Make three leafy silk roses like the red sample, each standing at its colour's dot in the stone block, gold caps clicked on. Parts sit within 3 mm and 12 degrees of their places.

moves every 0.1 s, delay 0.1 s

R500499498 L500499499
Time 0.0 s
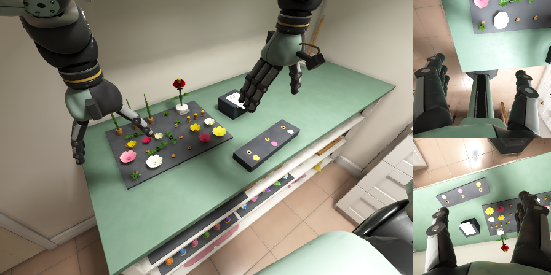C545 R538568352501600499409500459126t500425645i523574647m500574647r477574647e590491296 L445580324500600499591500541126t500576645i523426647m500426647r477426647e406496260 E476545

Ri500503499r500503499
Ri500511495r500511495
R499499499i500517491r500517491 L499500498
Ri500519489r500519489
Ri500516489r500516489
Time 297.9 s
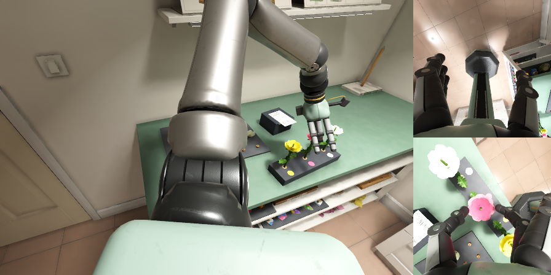C541 R597615382535593490484495401049t500466645i523602629m500533647r477603629e509512360 L388582228501600500507500600126t500576645i523426647m500426647r477426647e426497163 E414541

hold
R501489499
R498479501500501500500
R485477512500505498500
R471483524500509496500
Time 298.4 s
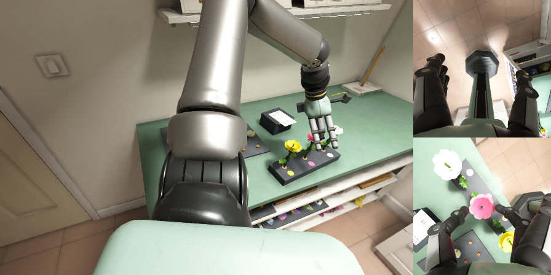C541 R597610382535593490483495402049t500466645i523603629m500533647r477603629e507510359 L388582228501600500507500600126t500576645i523426647m500426647r477426647e426497163 E414541

R461494533499514494500
R457506537499517493500
R458517536499517493500
R460522534498515494500
R462526532499509496500
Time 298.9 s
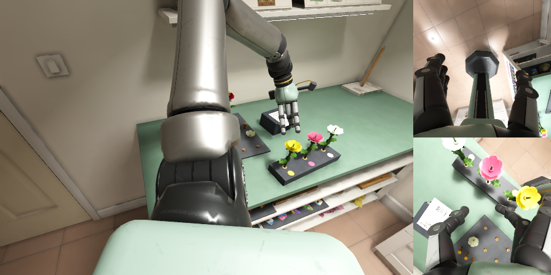C541 R577610399541588479459497409049t500466645i523603629m500533647r477603629e495512361 L388582228501600499507500600126t500576645i523426647m500426647r477426647e426497163 E414541

R462528531
R463529530500501500500
R464529530
R468528526
R474526521
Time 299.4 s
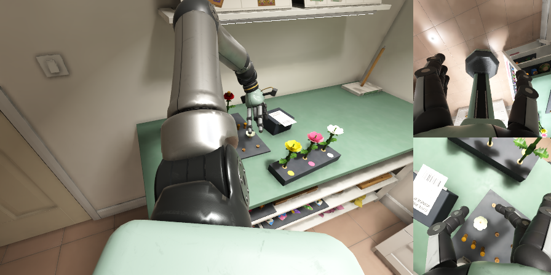C541 R556625416543586473450498413049t500466645i523603629m500533647r477603629e492525368 L388582228501600500507500600126t500576645i523426647m500426647r477426647e426497163 E414541

R485522512
R494517505
R499509501
R500504500
hold
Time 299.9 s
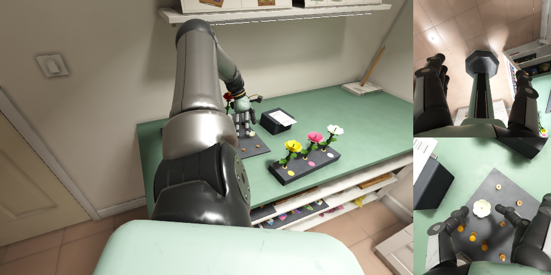C541 R549636423543586473451498413049t500466645i523603629m500533647r477603629e492534371 L388582228501600500507500600126t500576645i523426647m500426647r477426647e426497162 E414541

hold
hold
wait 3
R502504498
R502509498
R502514499
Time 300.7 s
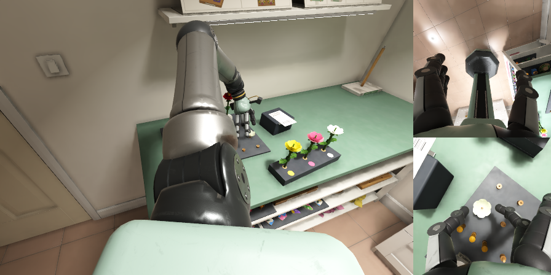C541 R549638423543587474451498413049t500466645i523603629m500533647r477603629e492534371 L388582228501600500507500600126t500576645i523426647m500426647r477426647e426497163 E414541

R501516499
R501516498
R501512499501499500500
R501508499
R500504499t500502500m500498500
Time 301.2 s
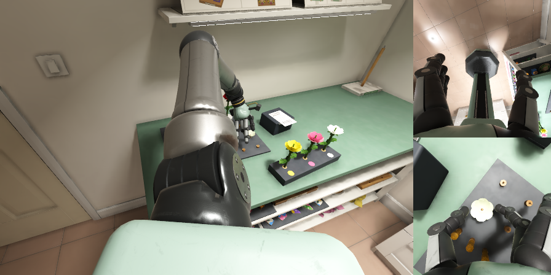C541 R549646422543587474451498413049t500466645i523603629m500533647r477603629e493540372 L388582228501600500507500600126t500576645i523426647m500426647r477426647e426497162 E414541

Rt500505500m500495500
Rm500495500
Rt500505500m500495500
Rt500505500m500495500
Rt500502500i500499501m500495499r500499501
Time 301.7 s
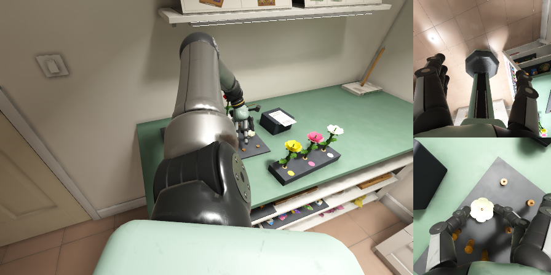C541 R549646423543587474451498413041t500470645i523603629m500529647r477603629e493540372 L388582228501600500507500600126t500576645i523426647m500426647r477426647e426497162 E414541

Rt500503499i500495504m500492498r500495505
Ri500494505r500494505
Rt500505499i500494505m500492498r500494505
Ri500494505r500494505
Ri500494505r500494504
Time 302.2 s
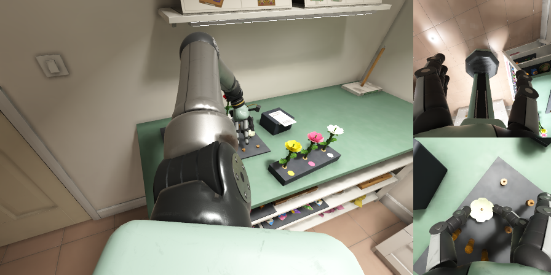C541 R549646423543587474451498413040t500470645i523597634m500527647r477597634e493540372 L388582228501600500507500600126t500576645i523426647m500426647r477426647e426497162 E414541

hold
R501495499i500499501r500498501
R501489499i500501499r500496502
R502481498
R505475496500499500500
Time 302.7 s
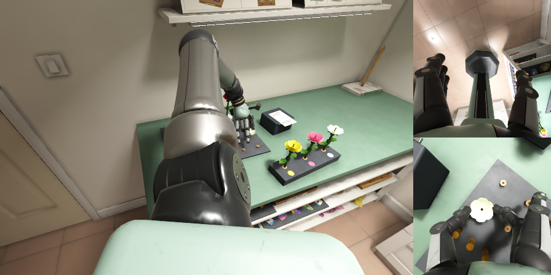C541 R549643423543587475451499413039t500470645i523592638m500527647r477589639e493539372 L388582228501600500507500600126t500576645i523426647m500426647r477426647e426497162 E414541

R517468492500494500500
R530462486500490500500
R539461482500486500500t500505499r500499501e493475490
R544462480500484500500e494479491
R546463479499485500500
